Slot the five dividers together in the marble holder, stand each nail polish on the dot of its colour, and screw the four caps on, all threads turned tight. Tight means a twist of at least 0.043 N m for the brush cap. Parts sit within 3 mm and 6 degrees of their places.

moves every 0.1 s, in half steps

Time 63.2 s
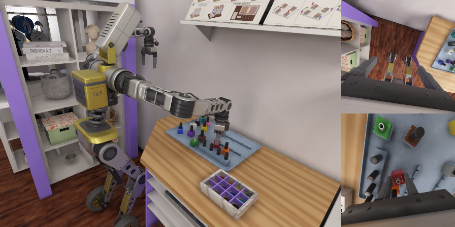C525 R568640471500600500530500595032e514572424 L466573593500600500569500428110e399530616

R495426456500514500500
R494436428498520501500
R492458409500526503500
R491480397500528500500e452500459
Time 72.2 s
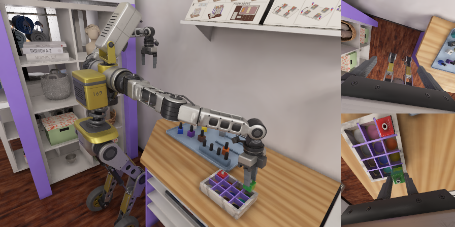C525 R581634391510599488576500565032e506571417 L466573593500600500569500428110e399530617

hold
hold
hold
hold
R500508500
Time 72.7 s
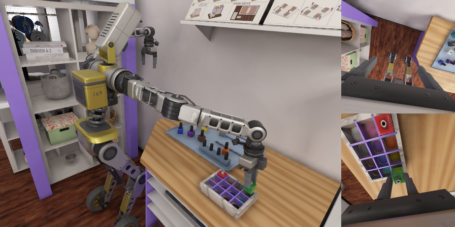C525 R581634391510599488576500565032e507571418 L466573593500600500569500428110e399530616

R497518500
R497530500
R500536500
R503534500
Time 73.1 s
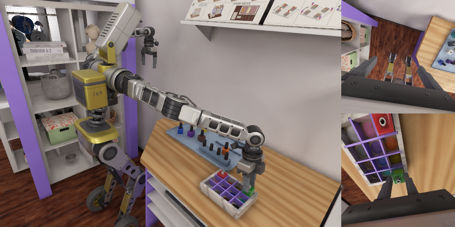C525 R581640391510599488576500565032e508572418 L466573593500600500569500428110e399530616

R501524502
R500512500
hold
R500500500
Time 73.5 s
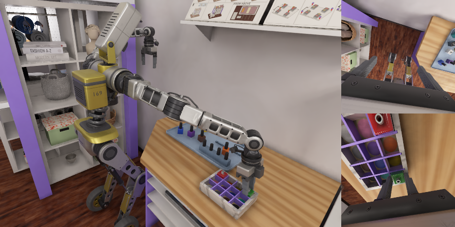C525 R581644391510599488576500565032e509572419 L466573593500600500569500428110e399530616

hold
R500500500500500500510
R500500500500500500508
hold
hold
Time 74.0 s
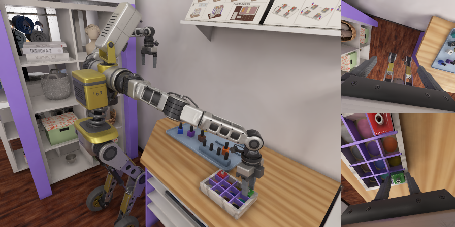C525 R581644391510599488576500565040e509572419 L466573593500600500569500428110e399530616

R500496500
R500478500
R496458505
R490448530501500502500
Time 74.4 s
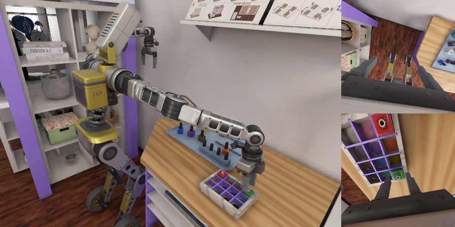C525 R580638392510599488576500565040e507571418 L466573593500600500569500428110e399530616

R483450560501502502507
R475464583501504502500e460496470
R470478597502506503500e466502478
R469488605504506502500
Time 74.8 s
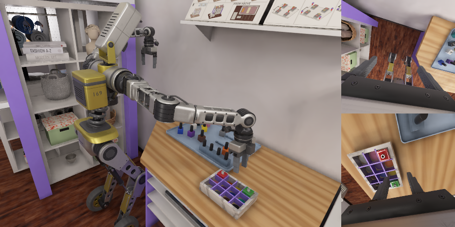C525 R575630410509599489578500563047e499570412 L466573593500600500569500428110e399530616

R469494605504506502500
R467498604505506504500
R467500607505506504500
R467500607504506505500
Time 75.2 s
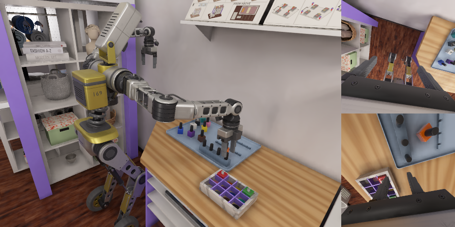C525 R569630433507599490581500559047e498570411 L466573593500600500569500428110e399530616

R467498607504506505500
R467498607505506504500e522506513
R469500605505506504500e528510517
R469498605505506504500
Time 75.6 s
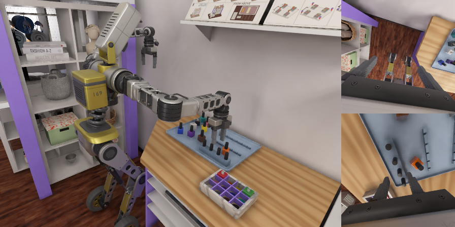C525 R562629456504600493583500555047e502570414 L466573593500600500569500428110e399530616

R469498605504506502500
R467498604504506502500
R467498604504506502500
R469498605505506504500
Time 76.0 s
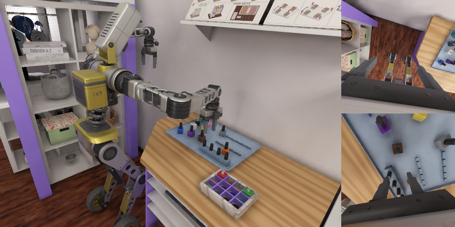C525 R556629478503600495586500551047e511571421 L466573593500600500569500428110e399530616

R469498605505506504500
R469498603502506503500
R469498603504506502500
R469500605504506502500
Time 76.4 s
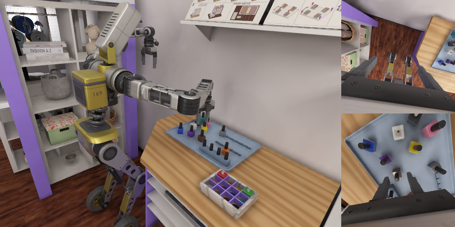C525 R549628501501600498588500547047e521572433 L466573593500600500569500428110e399530616

R469502605504506502500e543500575
R470506600e538498574
R472508590503504500500
R480516567
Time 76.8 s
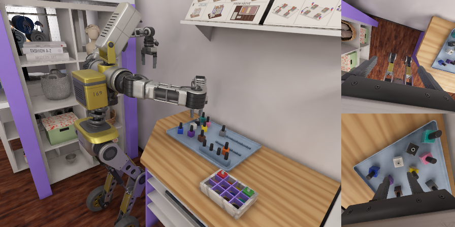C525 R543630521500600499590500544047e529573449 L466574593500600500569500428110e399530617

R488518544503502500500
R494514519
R499504506
hold
hold
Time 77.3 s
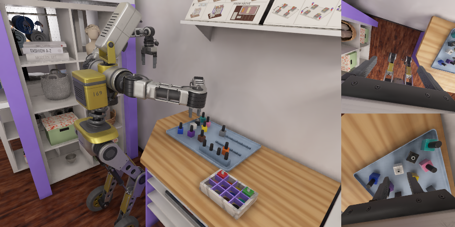C525 R542632525500600500590500544047e531574454 L466573593500600500569500428110e399530616

R501526502500502500500
R502550503500506500500
R501558502
R500550500
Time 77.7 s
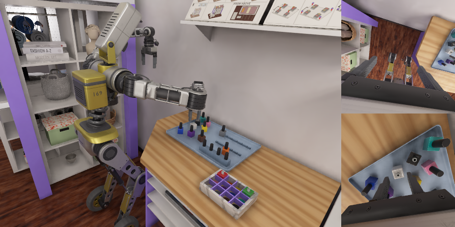C525 R543640526500600500591500541047e531577455 L466574593500600500569500428110e399530616

R498538501
R500526500
R500514500
hold
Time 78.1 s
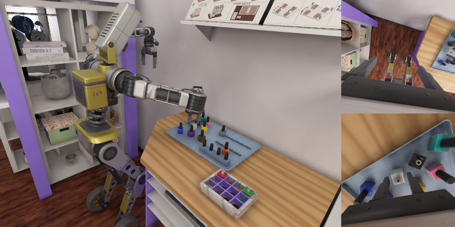C525 R543646526500600500591500541047e531579455 L466573593500600500569500428110e399530616

hold
R500500500500500500460
R500500500500500500460
R500500500500500500468
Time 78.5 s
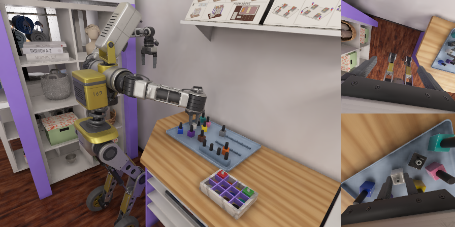C525 R543646526500600500591500541033e531579455 L466573593500600500569500428110e399530616

hold
R500498500
R500486500
R500470500
R500448493
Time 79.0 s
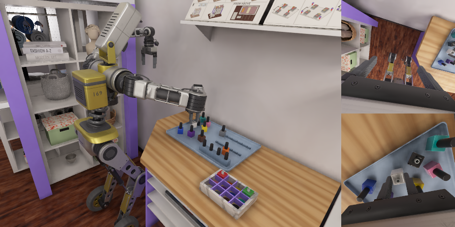C525 R543642525500600500591500541033e531578455 L466573593500600500569500428110e399530616

R501430482498498501500
R503424458500496500500
R504432432500496500500
R504450412498494501500
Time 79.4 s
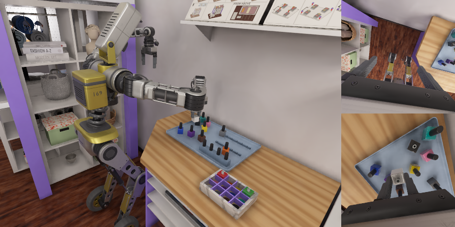C525 R543627514500600500590500544033e528573446 L466573593500600500569500428110e399530616

R504466402498494501500
R504482395500494500500
R503492393500494500500
R504500395498494501500
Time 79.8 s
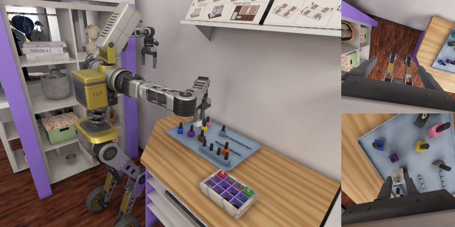C525 R544624492500600500588500548033e517571428 L466573593500600500569500428110e399530616

R504502395498492501500
R506502394500492500500e431498434
R505502392500492500500e429502441
R506502394500494500500e429502451
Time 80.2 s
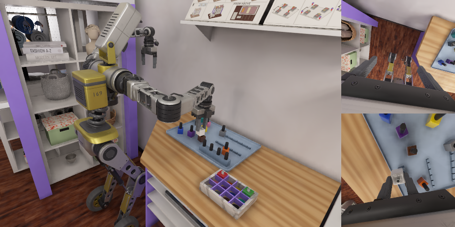C525 R544624469500600501585500553033e501571414 L466573593500600500569500428110e399531616

R504504395498494501500e432498458
R503504393497492500500e434498464
R506502394499492498500e439500471
R506502394500494500500e443500477
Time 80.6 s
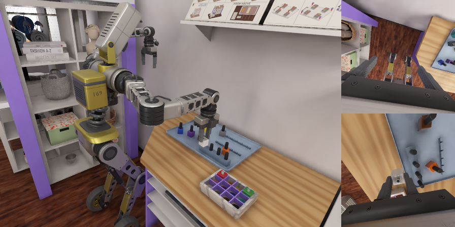C525 R545625446500600500582500557033e487571406 L466573593500600500569500428110e399530616

R506502394500494500500e448500481
R506502394499492498500e458500487
R506504394497492500500e462498489
R504510395498494501500e472500493
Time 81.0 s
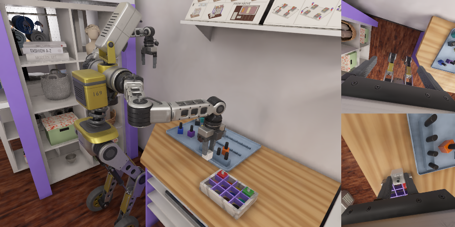C525 R546626423500600500579500562033e477570403 L466573593500600500569500428110e399530616

R504514395500494500500e478504494
R504520402
R503528413499496498500
R503534440
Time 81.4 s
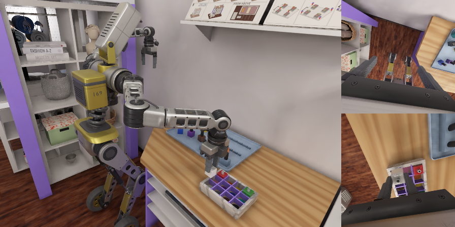C525 R546631403500600500577500564033e474571402 L466573593500600500569500428110e399530616

R502534466
R502522489498498501500
R500506497
hold
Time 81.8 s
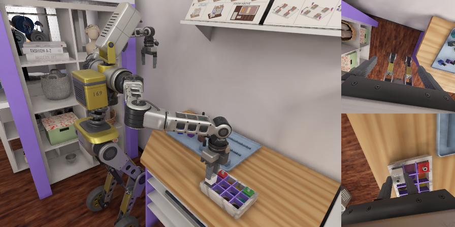C525 R546635400499600500576501565033e475572402 L466573593500600500569500428110e399530616

hold
R500508500
R500520500
R500530500
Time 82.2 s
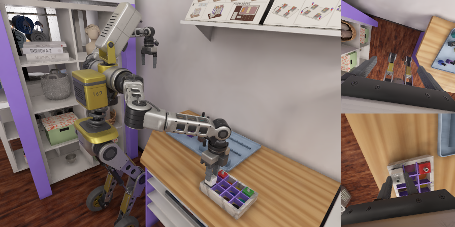C525 R546638400499600500576501565033e475572403 L466573593500600500569500428110e399530616

R500536500e501512502
R500534500e498514501
R501526502
R500514500
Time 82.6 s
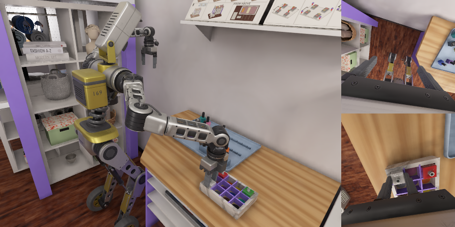C525 R546644400499600500576501565033e476574403 L466573593500600500569500428110e399530617

hold
hold
hold
R498502501500500500510
R500502500500500500507
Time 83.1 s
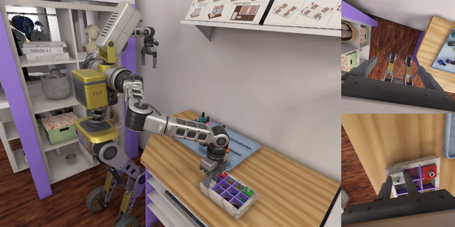C525 R546644401500600500576500565043e476574403 L466574593500600500569500428110e399530617

R500502500
R500500500
R500488500
R500468500
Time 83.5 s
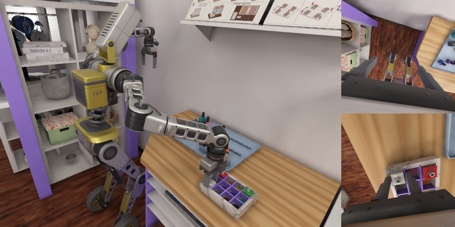C525 R546643400500600500576500565041e476574403 L466573593500600500569500428110e399530617

R500454517500498500500
R502450546499494498500
R500456574499490498507e499492498
R500470594499488498500e508498501
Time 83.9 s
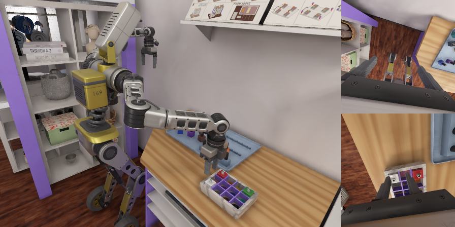C525 R546634409501600499573500568044e475571402 L466574593500600500569500428110e399530617

R502484603499486498500e518502504
R503490608499486498500
R503494608499486498500
R503496608498484497500
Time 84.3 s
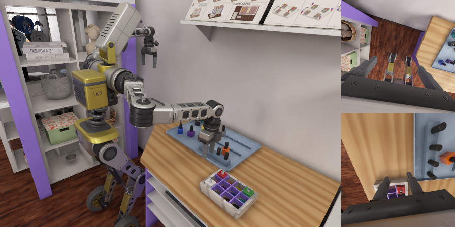C525 R547631432502600498566500575047e480571404 L466573593500600500569500428110e399530616

R503496608498484497500
R503496608499484498500e558504521
R503498608499482498500e563508528
R503498608499482496500
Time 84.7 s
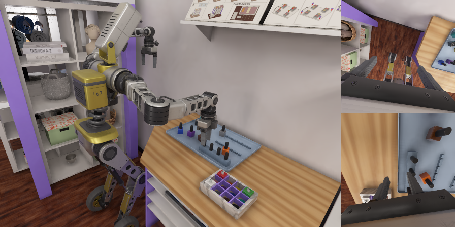C525 R548630455505600496556500583047e492571409 L466573593500600500569500428110e399530616

R503498608499482496500
R503496608499482496500
R503496608498484497500
R503496608499484498500
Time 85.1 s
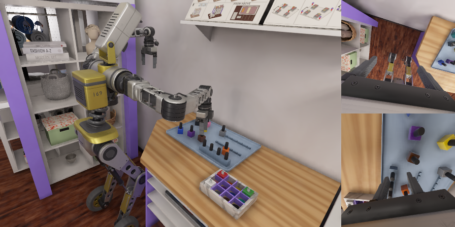C525 R549629478508600495545500589047e508571419 L466573593500600500569500428110e399531616

R503498608500482497500
R503498608499482496500
R503496608499484496500
R503496608500484497500e556498588
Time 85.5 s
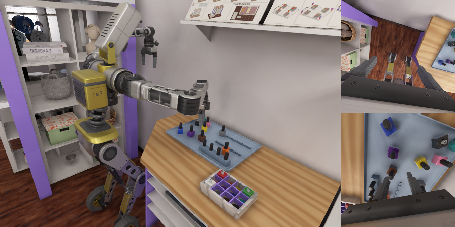C525 R550629502511599496533500594047e522572435 L466573593500600500569500428110e399530616

R503498608500484497500e548494591
R503498608499486496500
R501502606499486496500
R502508600500488497500
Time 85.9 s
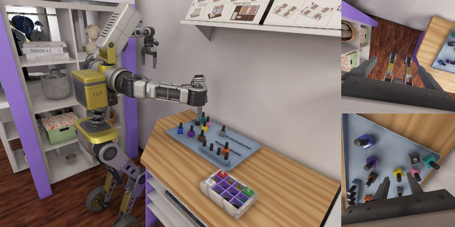C525 R551629525514599496523501597047e531572456 L466573593500600500569500428110e399530616

R502512583500490497500
R501518559
R501516532502496499500
R501508512
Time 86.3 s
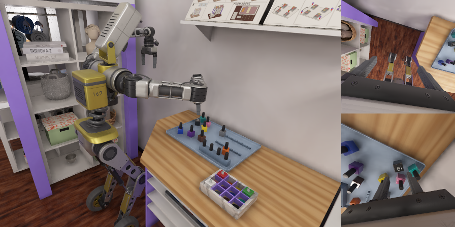C525 R551632538515599497518501598047e534573469 L466574593500600500569500428110e399530616

hold
hold
R497526500
R497550500502502499500
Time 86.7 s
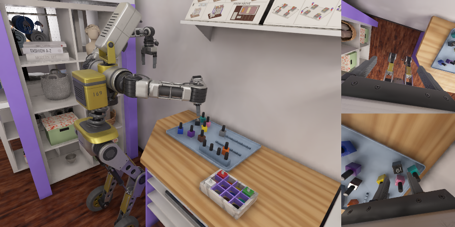C525 R551636539515599497518500598047e534574469 L466573593500600500569500428110e399530616

R498556501
R500550500
R500538500
R500526500
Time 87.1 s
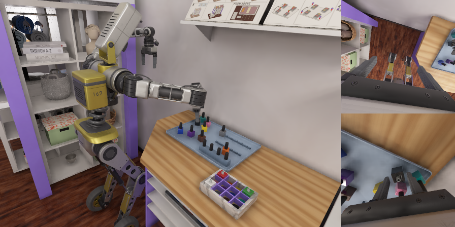C525 R551645539516599498518500598047e533578469 L466573593500600500569500428110e399530616

R500514500
hold
hold
R500498500500500500460
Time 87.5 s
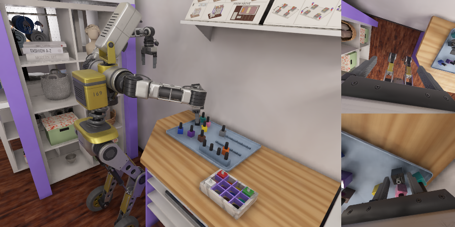C525 R551646539516599498518499598047e533579469 L466573593500600500569500428110e399530616

R500498500500500500460
R500500500500500500460
R500500500500500500490
R500498500500500500490
R500486500500500500490
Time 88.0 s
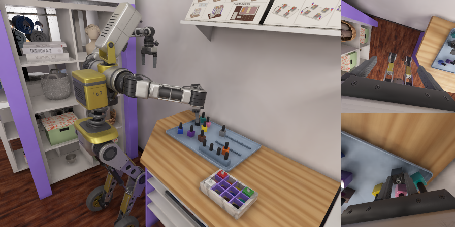C525 R551646539516599498518499598032e533579469 L466573593500600500569500428110e399530616

R502470499
R501448492500502500500
R501430482500504500500e500470480
R503424458500506500500e497466455
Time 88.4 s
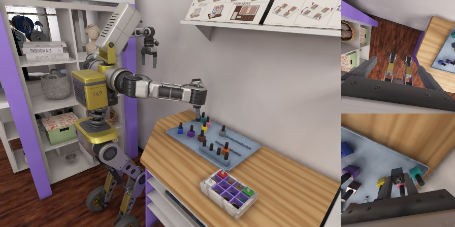C525 R551636537516599498520499598032e533575467 L466573593500600500569500428110e399530616

R507430432498508501500e491472434
R509450411498510501500e480482420
R510466400500510500500
R511484394500512500500
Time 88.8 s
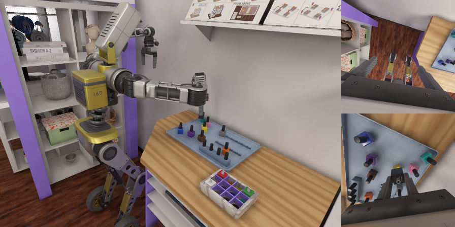C525 R553625519516599497526499597032e530571450 L466573593500600500569500428110e399530616

R513492393500512500500
R512498392498512501500
R510500393498512501500
R510502393498514501500
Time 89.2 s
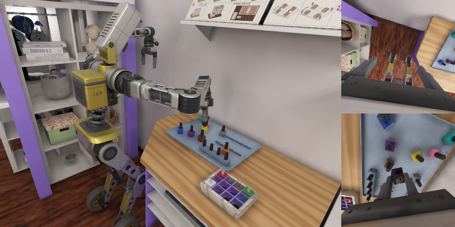C525 R555624496515599495535499594032e520571432 L466573593500600500569500428110e399530616

R513502393500514500500
R513504393500514500500
R512504392500514500500
R512502392499514498500e442504449
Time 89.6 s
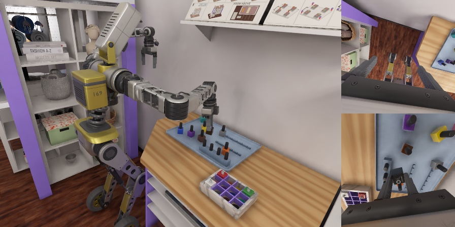C525 R557624473514599494544499590032e507571418 L466573593500600500569500428110e399530616

R511500394499514498500e445506456
R511502394498514501500e448504464
R512502392498516501500e450502470
R512502392500516500500e454502475
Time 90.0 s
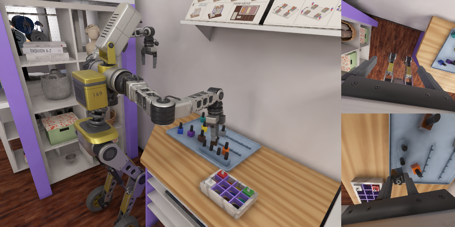C525 R559625450513599492554500584032e495572410 L466573593500600500569500428110e399531616

R511502394500514500500e457504482
R511502394500514500500e466504485
R512502392499514498500
R510502393499514498500
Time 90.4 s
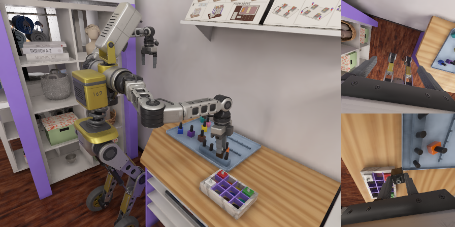C525 R561625426512599491563499578032e487572406 L466573593500600500569500428110e399530616

R510502393499512498500
R513502393498512501500e494504499
R513504393498512501500
R511508394499512498500
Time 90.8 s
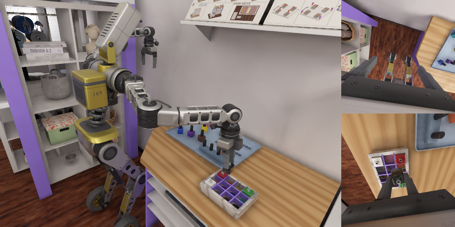C525 R563626403511599490569500572032e485573405 L466573593500600500569500428110e399530617

R511512394499512498500
R512520402500510500500
R511530414500508500500
R507534440497506500500e524512512
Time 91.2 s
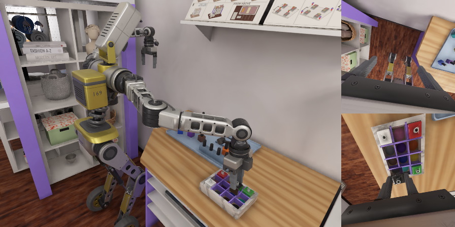C525 R565631382510599490575499566032e490573407 L466574593500600500569500428110e399530617

R505532466497504500500
R504520489
hold
R501500502
